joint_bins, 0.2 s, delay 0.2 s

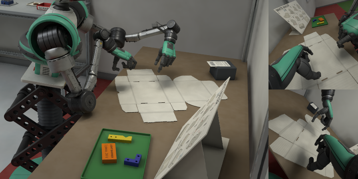R joints 27 4 -58 134 -17 -115 45, 344 40 97, 7 1 -100, 99 9 7, 30, tips 16 16 107, 16 78 108, 6 43 75, -10 40 66, -22 39 60. L joints 63 18 -32 71 82 -105 -38, 512 75 112, -38 -2 -92, -10 99 3, 48, tips 15 -3 124, 15 -90 124, 6 -44 75, -10 -40 66, -22 -39 60. Torso joints 216. Base. Camera 329 -1488 748, 4 90 -44, 100 -2 4

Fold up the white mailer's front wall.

128 128 128 128 128 128 128 80 128 128 128 128 128 128 128 128 128 128 128 128 128 128 128 128 128 128 128 128 128 128 129 128 128 128 128 128 128 128 128 128 128 128 128 128 128 128 128 128 122 129
